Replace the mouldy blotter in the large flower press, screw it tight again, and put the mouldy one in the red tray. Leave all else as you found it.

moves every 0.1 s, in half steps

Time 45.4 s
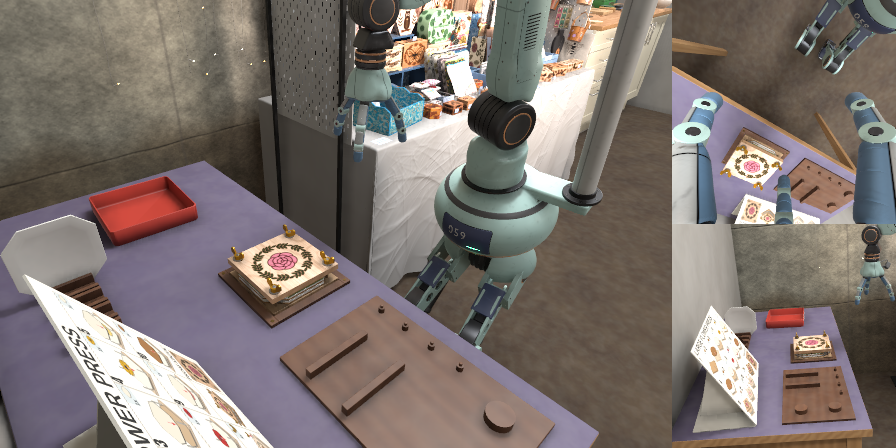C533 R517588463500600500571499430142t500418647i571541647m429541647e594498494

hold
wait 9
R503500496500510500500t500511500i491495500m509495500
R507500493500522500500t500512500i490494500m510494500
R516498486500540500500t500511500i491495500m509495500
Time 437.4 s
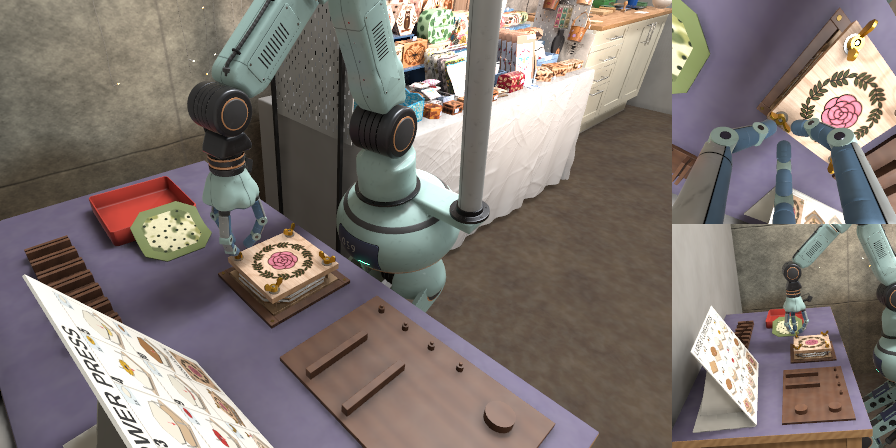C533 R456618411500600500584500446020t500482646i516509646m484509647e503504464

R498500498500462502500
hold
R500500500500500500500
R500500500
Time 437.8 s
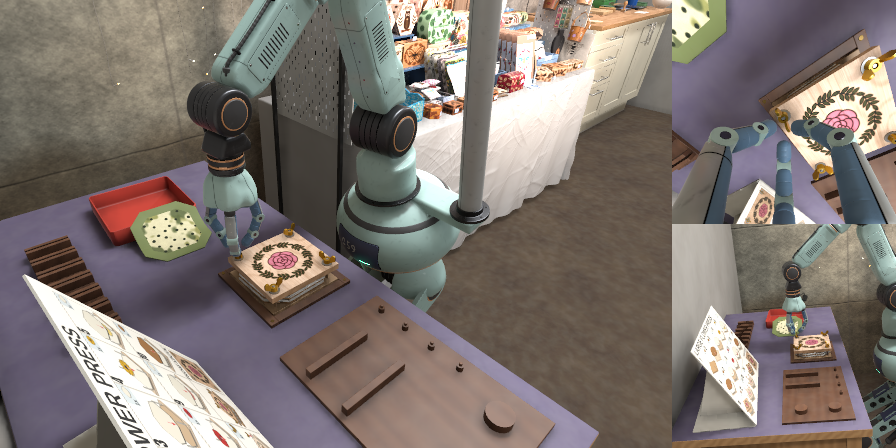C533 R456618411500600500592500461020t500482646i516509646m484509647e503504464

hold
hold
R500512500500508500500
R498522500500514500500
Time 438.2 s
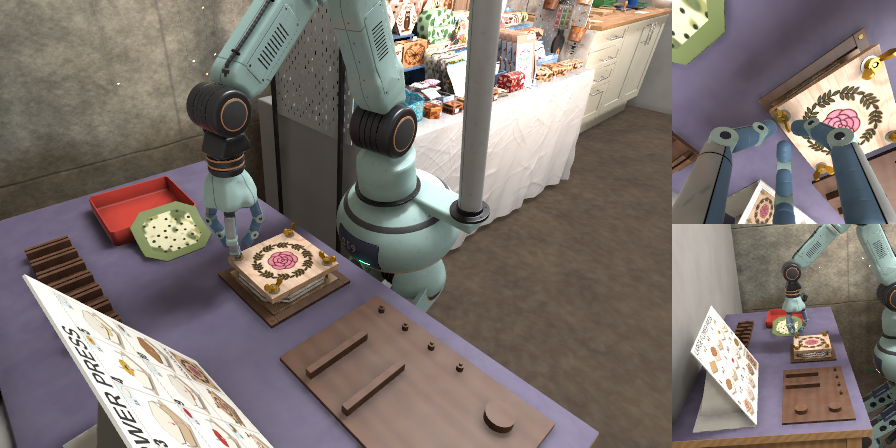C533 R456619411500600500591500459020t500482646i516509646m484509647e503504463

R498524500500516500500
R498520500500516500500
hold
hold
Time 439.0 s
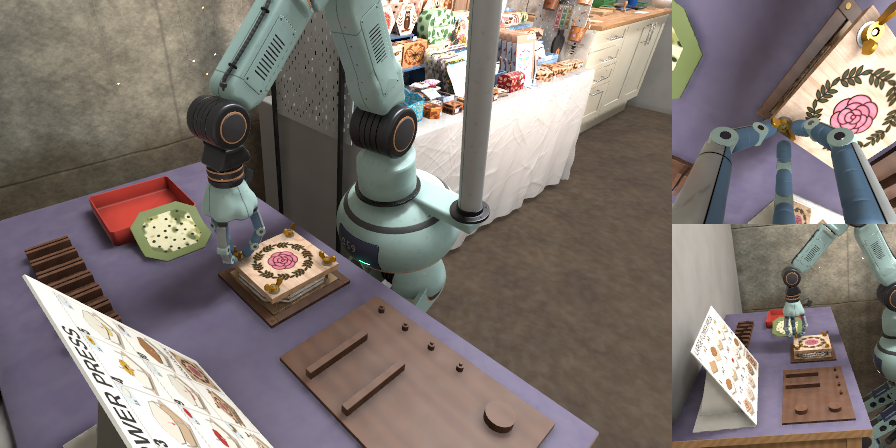C533 R455623411500600500576500435020t500482646i516509646m484509647e501505461

R496502501500564500500
R497500504500564500500
R497500504500572500500t500500501
R497500506500584500500
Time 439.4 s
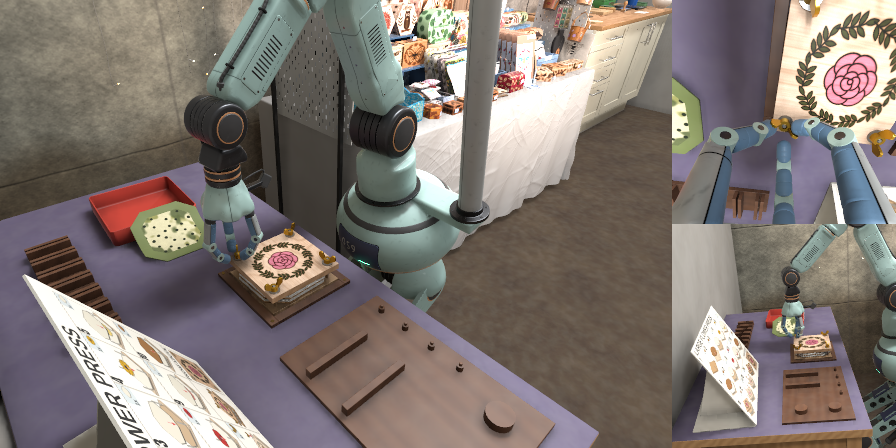C533 R454623411500600500527500404021t500482646i516509646m484509647e500505461

R497500506500594500500
R497502506500600500500i499500500
R499502506500602502500
R501500508498606502500
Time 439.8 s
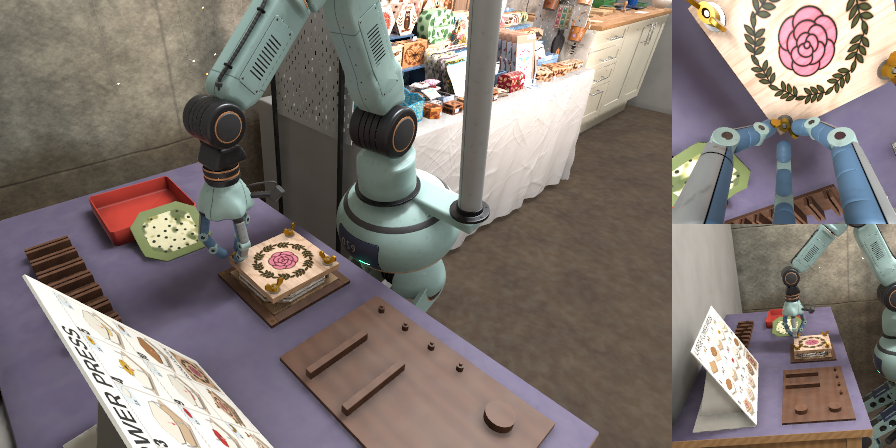C533 R453623413500600501456501410021t500482647i516509647m484509647e500505461

R501500508498606500500
R503500506500606500500i498500501
R503502504500604500500i498500500
R505502505500606500500i497500500
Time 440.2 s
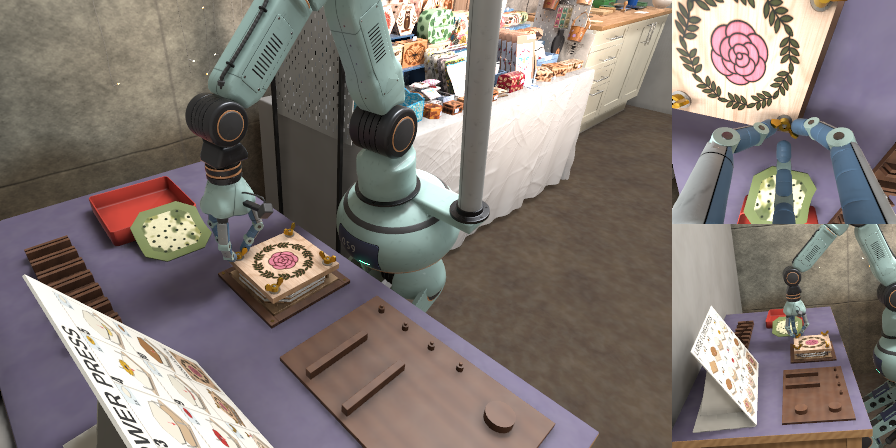C533 R453623414500600500409500458021t500482647i517509647m484509647e501505462

R505500505500606500500t500500499
R508500503500604500500
R508502501500606502500i497500499
R508500501500606502500
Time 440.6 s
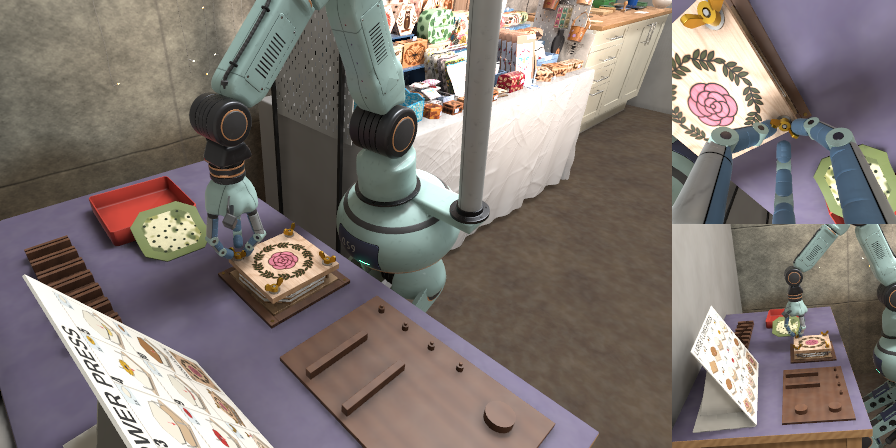C533 R455624415500600500410500544021t500482646i516509648m484509647e502504463

R508500499498604500500i497500498
R506500497498606500500
R507500495500606500500
R505500495500606500500
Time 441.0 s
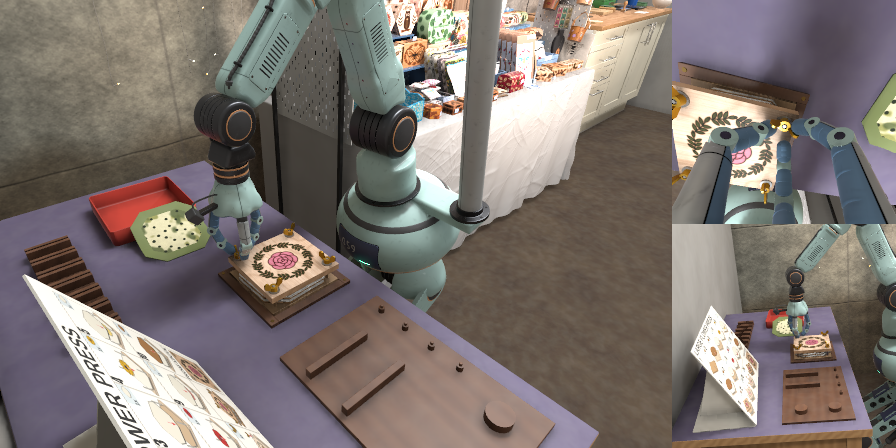C533 R457624415500600500467500594021t500482646i517509647m484509647e502504463

R503500494500604500500i496499499
R503500492500606500500t500500501
R501500492500598500500i495500499
R501500496500562500500i494500498
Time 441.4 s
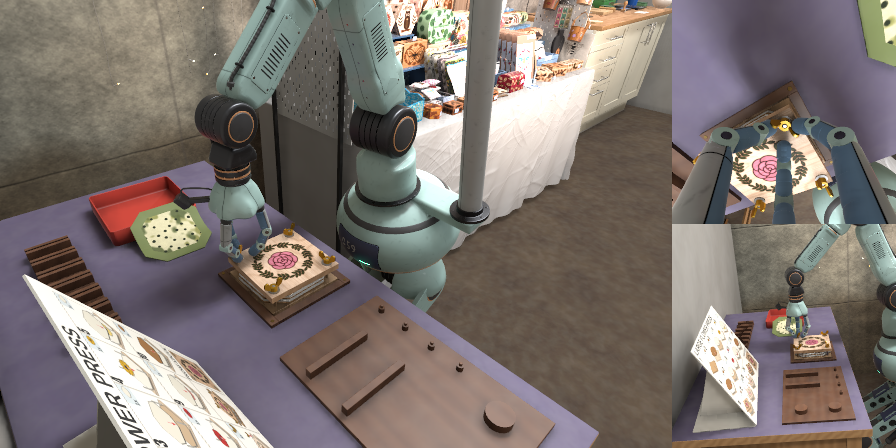C533 R457624413500600500533500594021t500482646i518509647m484509647e502504463

R500500500500524500500
Ri493500497
hold
Rt500499500
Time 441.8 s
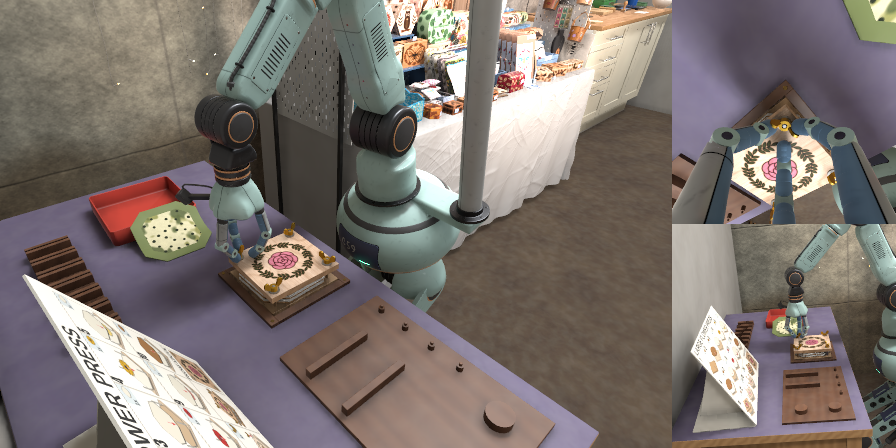C533 R457624413500600500550500586021t500482647i517509647m484509647e502504463

R500500502500490500500t500494500i498502498m496502500
R500500502500472500500t500493500i499503498
R499500504500456500500t500493500
R499500504500446500500t500497500i501502499m498501500
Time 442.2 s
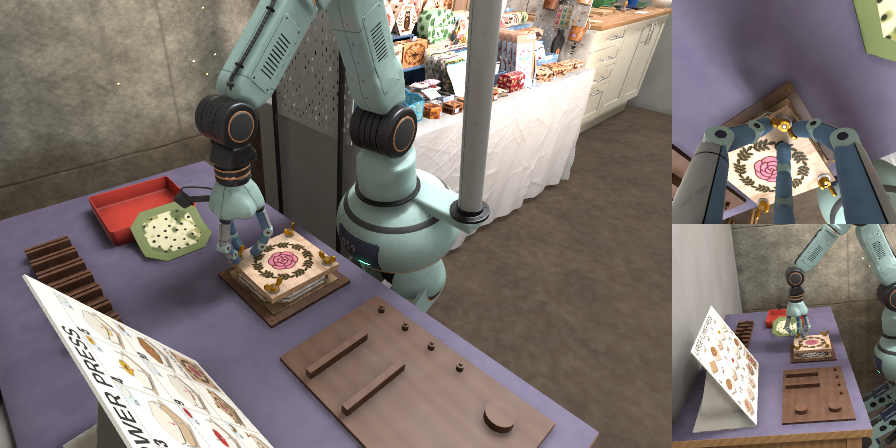C533 R457624413500600500533500594027t500476647i515511645m481511647e502504463

R500494502500428500500t500501500i503500501
R500482502500406500500m502499500
R500476500500392500500t500506500i500498502m504498500
R500474500500388500500t500506500
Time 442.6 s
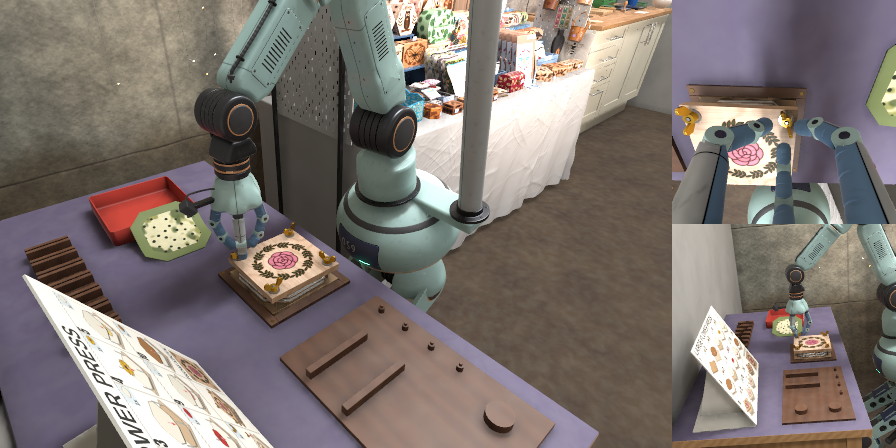C533 R457620414500600500468500595027t500477647i518511646m482510647e504503465

R502480500502386500500t500503500i500499501m501500500
R504490499502386500500t500508497i491494496m511494495
R512498500500386498500t500501500i498499500m501500500
R518500498500386498500
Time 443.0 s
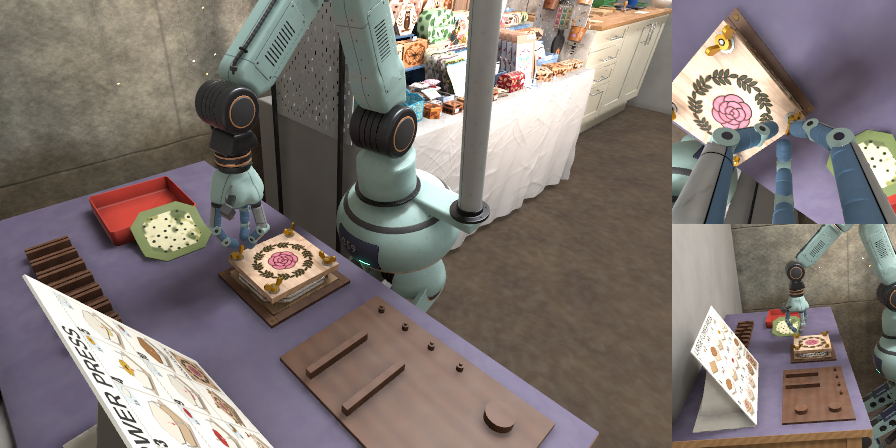C533 R458618414500600500413500548015t500484646i514508645m487507645e505503466

R524500499500386500500m496502502
R533502498500386500500
R536502499500386500500i501500500
R541500497500386500500
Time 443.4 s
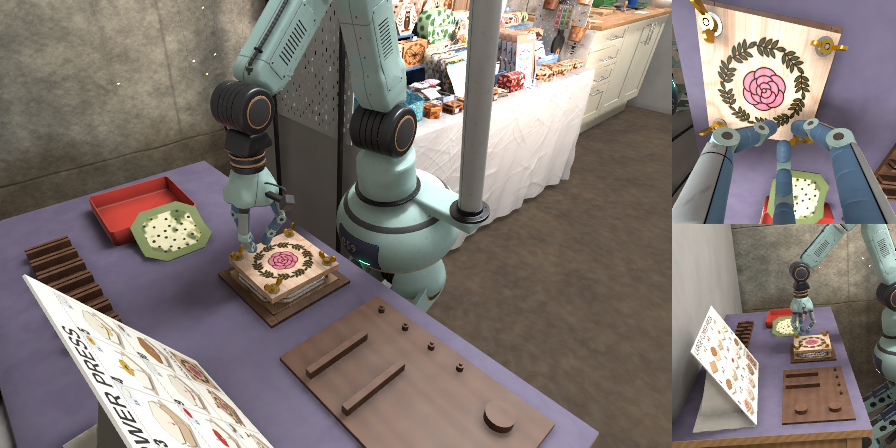C533 R465618413500600500410500457019t500482647i515509647m485509647e508501468

R545500498502386500500
R547500498502386500500
R547500496500386498500
R549500496500388498500
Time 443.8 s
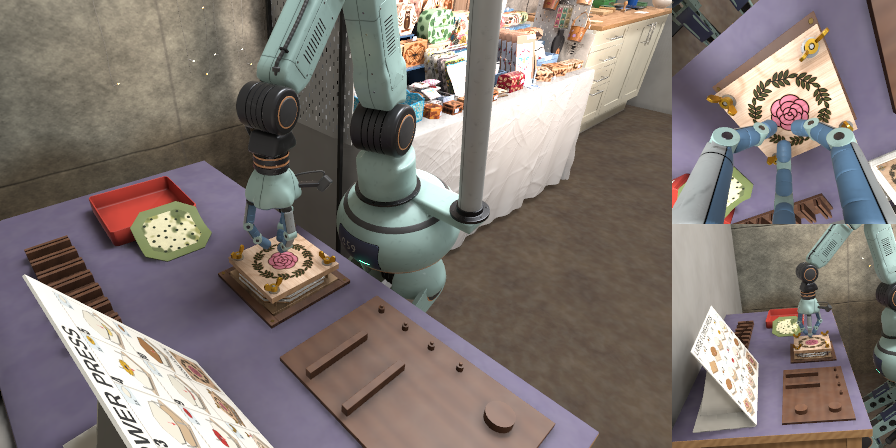C533 R475618413500600500474500404019t500482647i515509646m485509647e511500471

R549500496500388500500
R551500499502386500500
R547500498502386498500
R545500496500384498500
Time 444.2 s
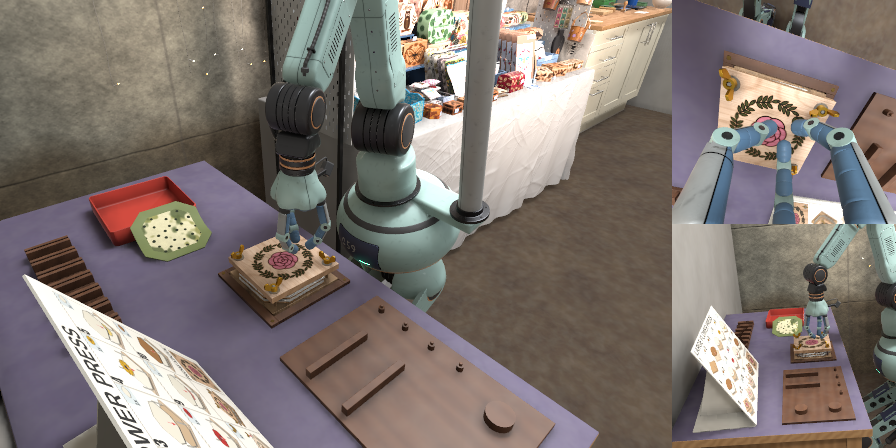C533 R486618412500600500555501416019t500482647i516509646m485509647e513499474

R541500497500386500500
R538500499500386500500
R533500498500386498500
R527500498502386498500
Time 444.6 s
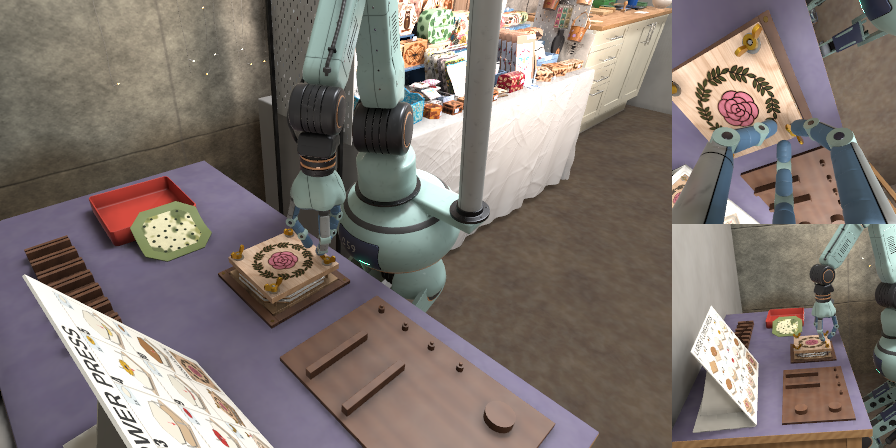C533 R494618412500600500599500486019t500482647i516509646m485509647e514499476

R520500499502386500500
R514500500500386500500
R506500499500418500500
R502500500500462500500
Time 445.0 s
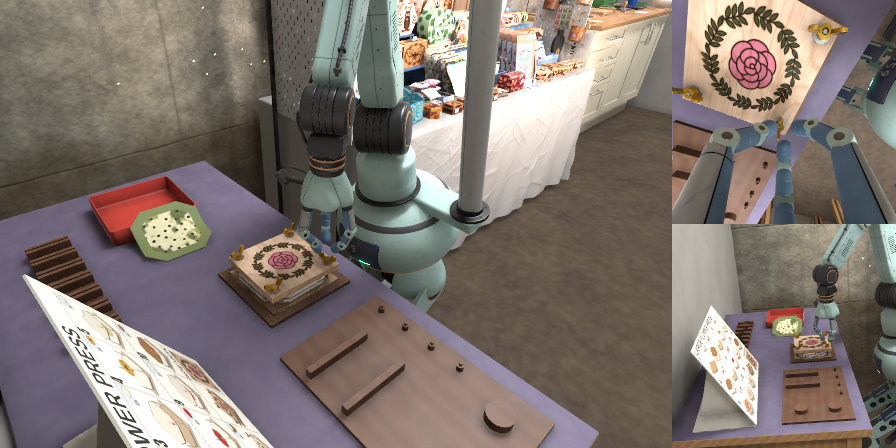C533 R497618412500600500581500559019t500482647i516509646m485509647e515499476

hold
R500500500
hold
hold
R500512500500488500500
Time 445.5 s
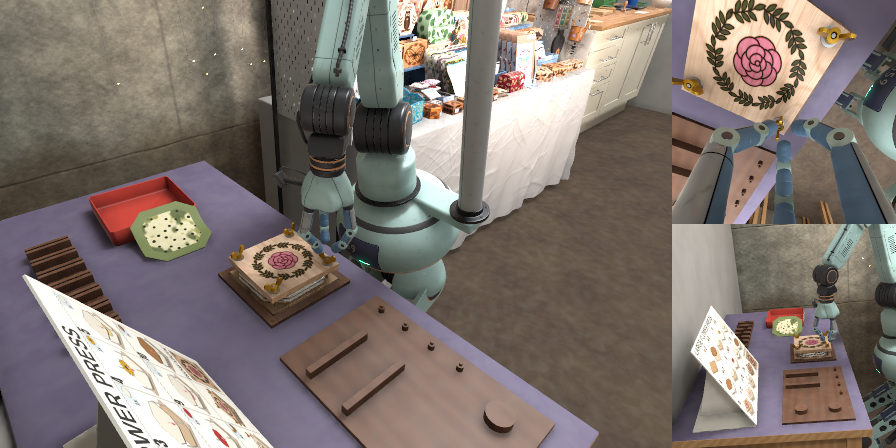C533 R497618412500600500579500562019t500482647i516509646m485509647e515499476

R500522500500476500500
R500524500500472500500
R500520500500474500500
R500512502500482500500
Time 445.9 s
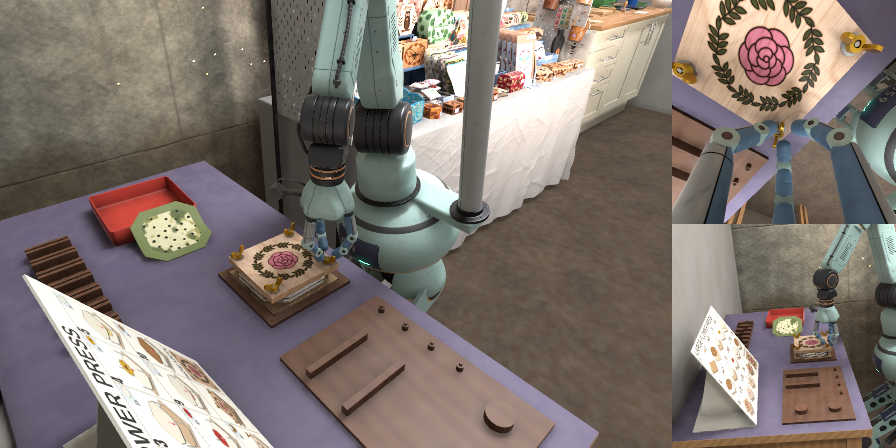C533 R497623412500600500566500575019t500482647i516509646m485509647e514499473

hold
hold
hold
R502502500500538500500
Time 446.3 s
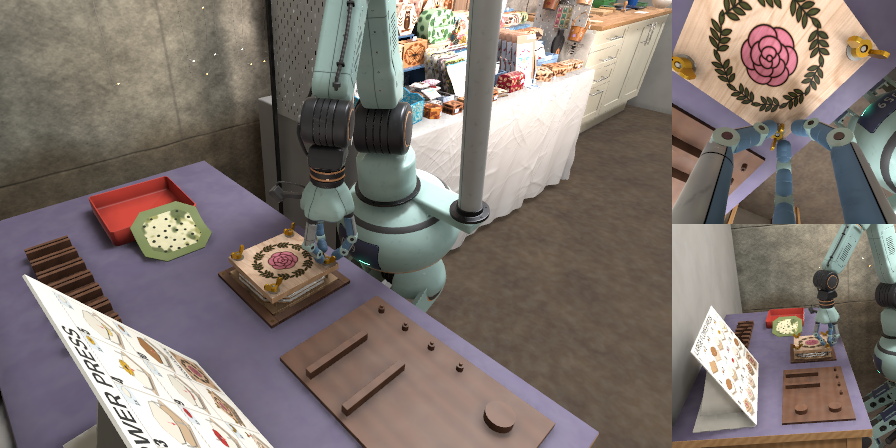C533 R497623412500600500564500577019t500482647i516509646m485509647e513499473

R504502501500572500500
R506502501500574500500
R506500501498564500500
R504500499498564500500
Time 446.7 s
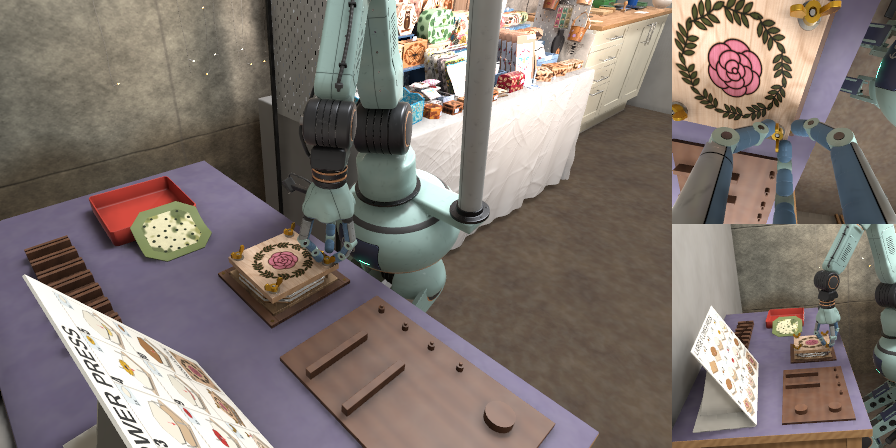C533 R498623412500600500593500536020t500481647i516509646m485509647e514499473

R504500499500572500500t500501499
R506500497500582500500m498499500
R507500495500592500500
R505500495500604498500
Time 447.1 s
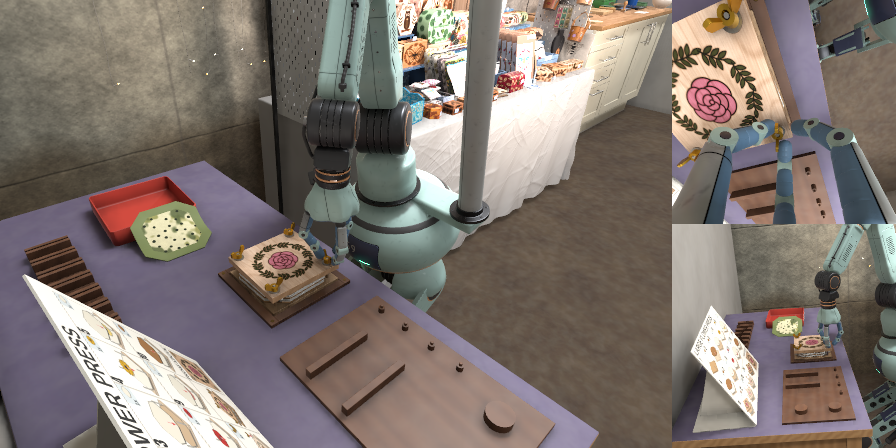C533 R499623411499600500597501477020t500481647i516509646m485509646e514499472

R503500492498610498500t500502499
R503502492498608500500
R503500492500610500500m498499500
R501500492500610500500t500502499
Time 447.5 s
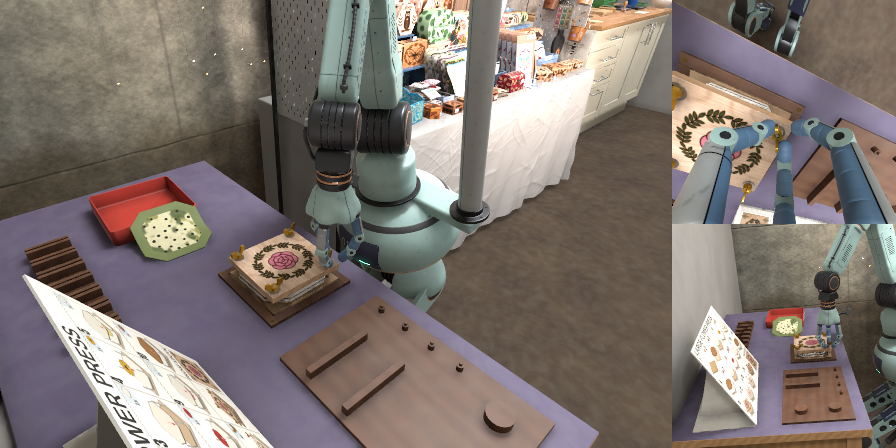C533 R500623409500600500550500413020t500481647i516509646m485509646e513500471

R499500494500610500500
R497500494500610500500t500503500m498499501
R495500493498608500500
R493500493498608500500m498498501
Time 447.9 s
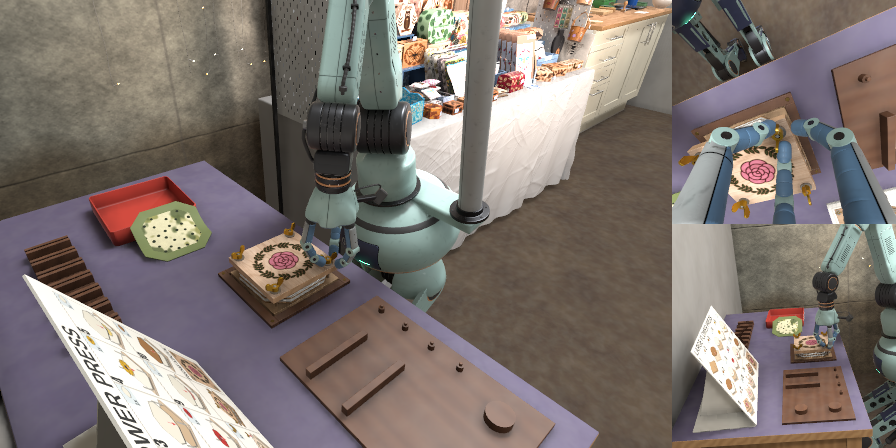C533 R499623408500600500471500404020t500482647i516509646m484510647e513500470

R493500495500610500500
R492502497500610500500t500502499m499498500
R492502499498610500500
R492500501498612500500
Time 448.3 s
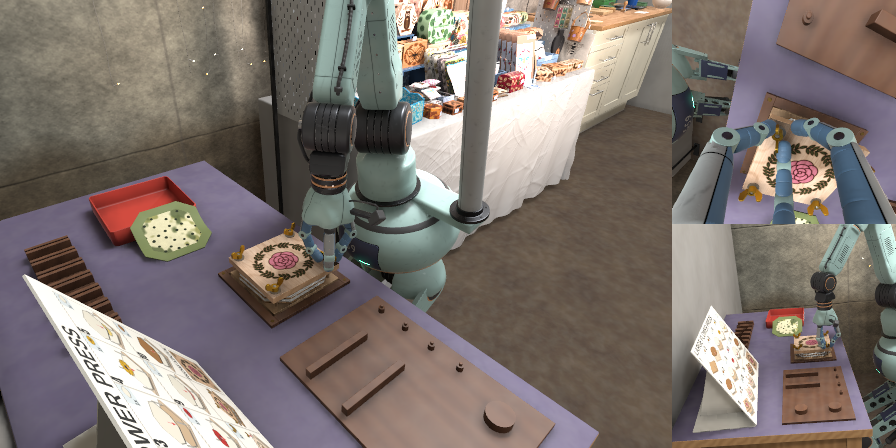C533 R498624407500600500410500456020t500482647i516509646m484509647e512500469

R492500503500610500500t500502499
R494502503500610500500
R496502503500610500500m499497500
R495500505498612500500
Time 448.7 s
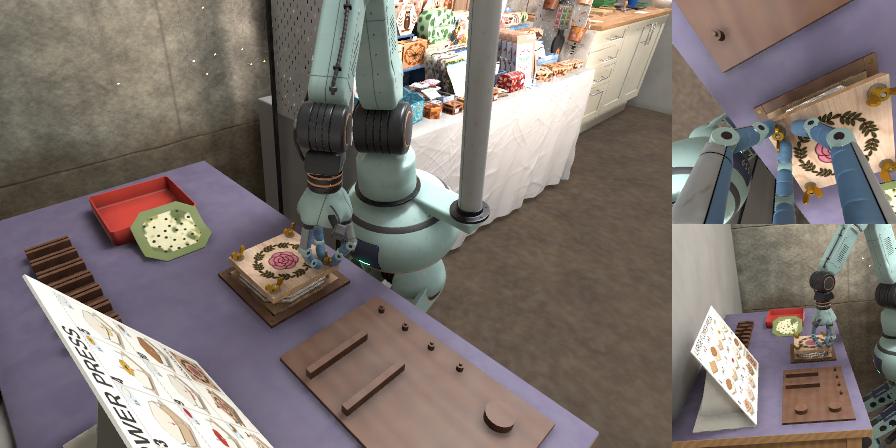C533 R496624408500600500406500535020t500482647i516509646m485510647e512500469

R495500507498612500500
R497502508500612500500t500504498m496495500
R499500494500458500500t500507497m491493501
Rt500510497m487490502
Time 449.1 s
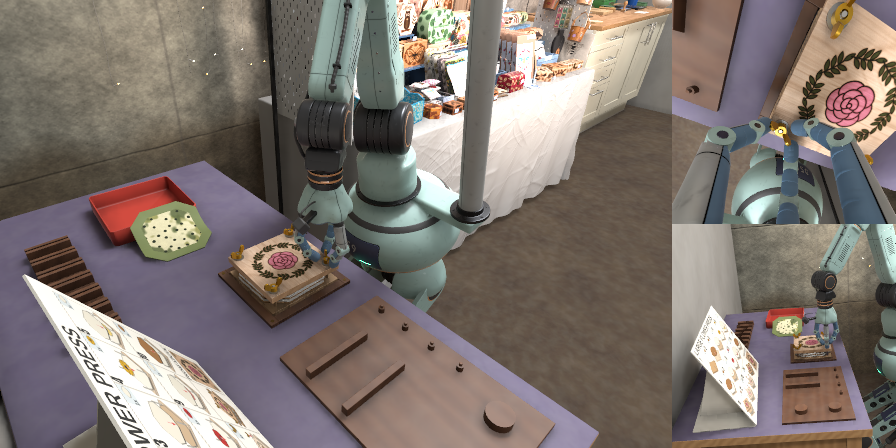C533 R497623410501600500431501573025t500478648i516509646m486516647e513500470

Rt500509497m495490500
R499500496500492502500m499488498
Rt500508497m502488498
R499500496500484502500m503488497
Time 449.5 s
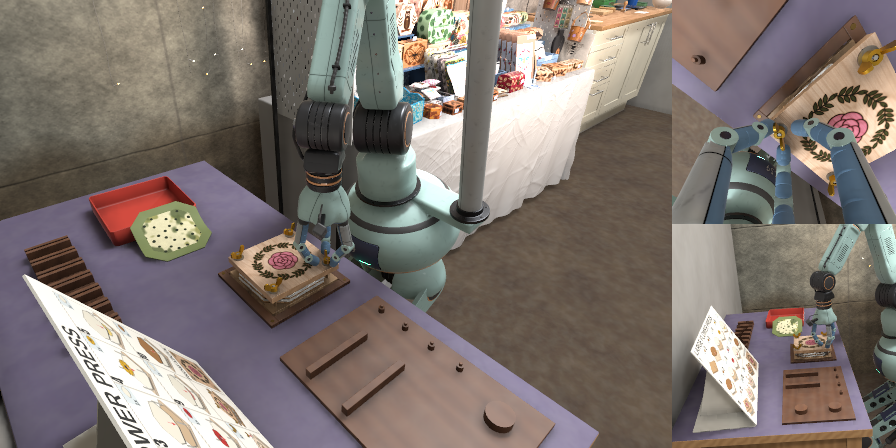C533 R496624409501600500417500555026t500481647i516509646m477511648e512500470

R501500494498454502500t500508497m506490497
R499494494498422502500m509494496
R498484498500400502500m509499497
R498476498500388502500m510502498
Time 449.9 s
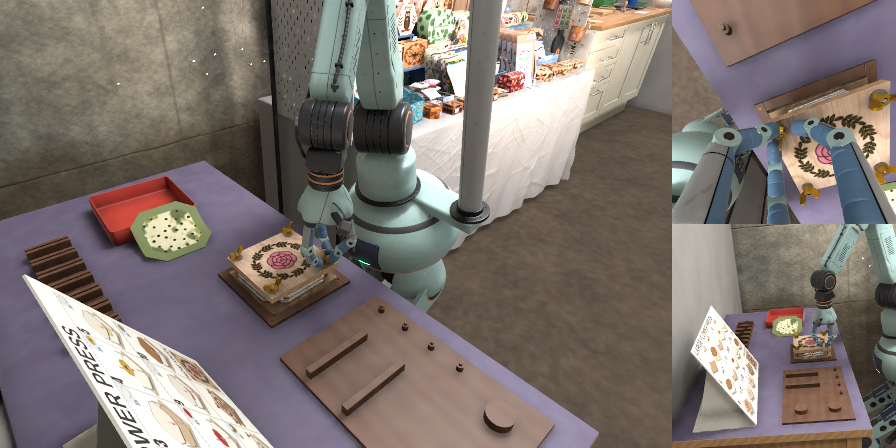C533 R497622409500600500400500508019t500487645i516509646m479498645e513500471

R496474497500384500500t500500499m509505499
R495480495500380500500t500497501m508508500
R493490493500382500500t500495502m507509500
R488496486502382500500t500495502m507510500
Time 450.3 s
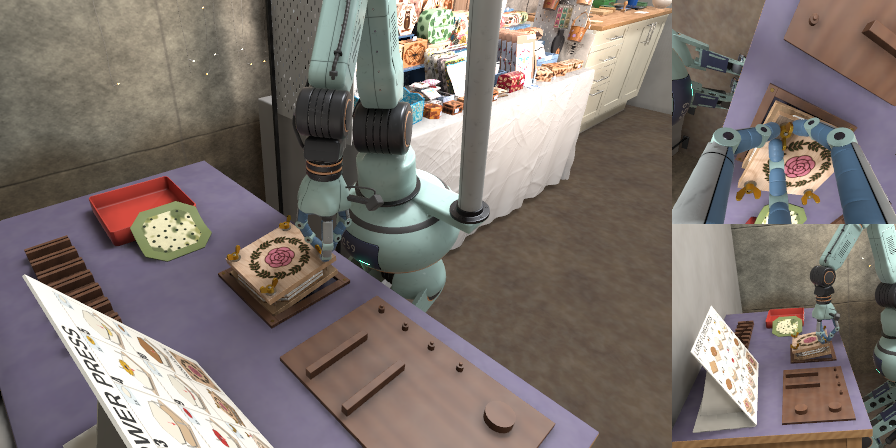C533 R496618408500600499428499431017t500485645i516509647m484500645e514499473

R482498481502384500500m505509500
R479498477500380500500t500498501m503509501
R475500474500382500500m498504502
R471500472500386500500m496501502
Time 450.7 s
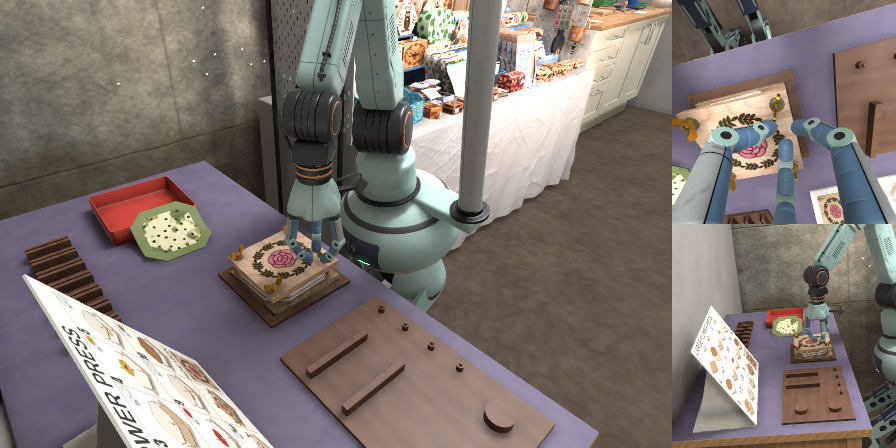C533 R492618404501600499505499400018t500482647i516509647m488509646e512500469

R468500469500384500500
R468500467500386502500
R468500469500386502500
R468500469502384500500m499500500
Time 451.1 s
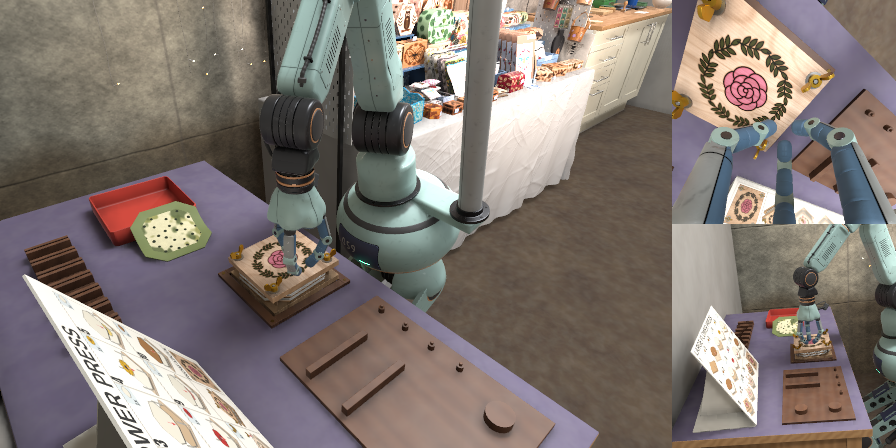C533 R485618397501600500579499439020t500482647i516509647m485509647e509503462

R470500470500386500500
R473500472500386502500
R479500479500386502500
R482500483500384500500
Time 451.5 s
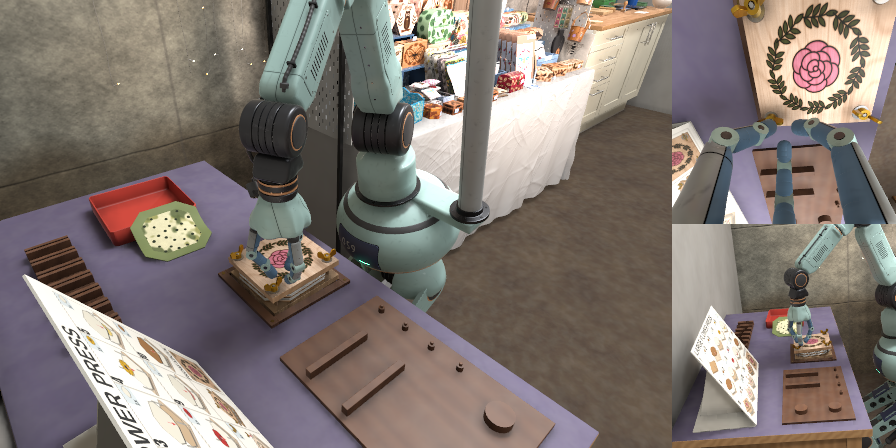C533 R479618391500600501598499519020t500482647i516509647m485509647e506505457

R487500488500386500500
R493500493500410500500
R498500498500456500500
hold
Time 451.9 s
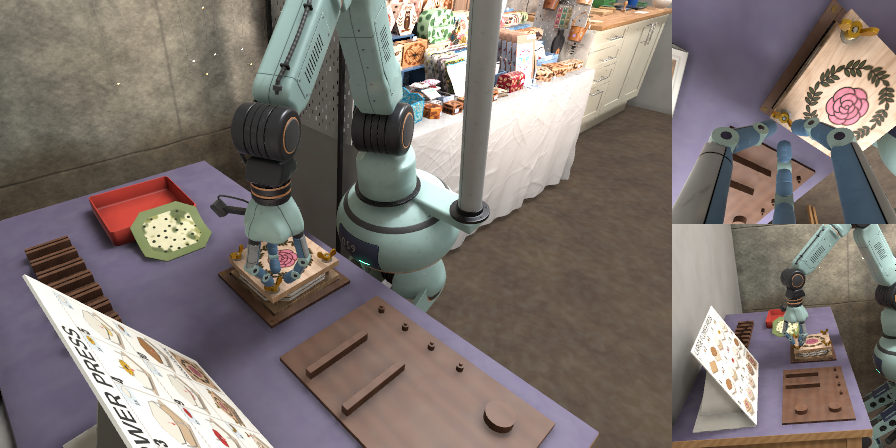C533 R477618389500600501569499573020t500482647i516509647m485509647e505506455

hold
hold
hold
R500498500498546502500
R498500500498590502500
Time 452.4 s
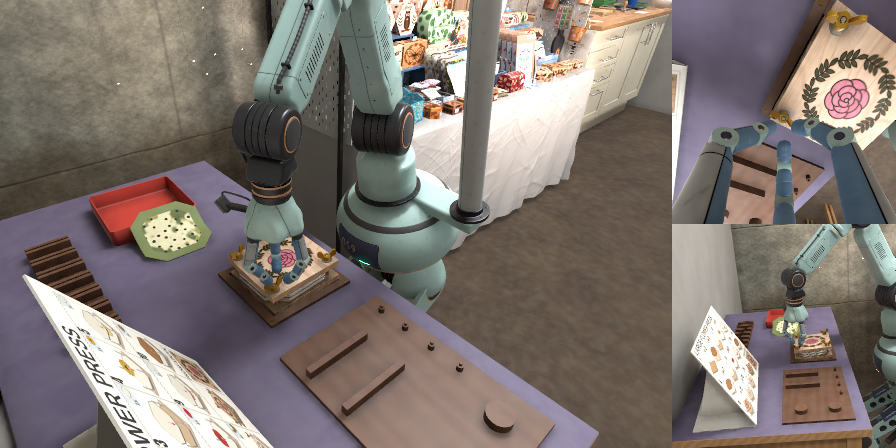C533 R477618389500600501578500563020t500482647i516509647m485509647e505506456

R496500499498606500500
R494500499500610500500
R494500501500610500500
R494500501500610500500
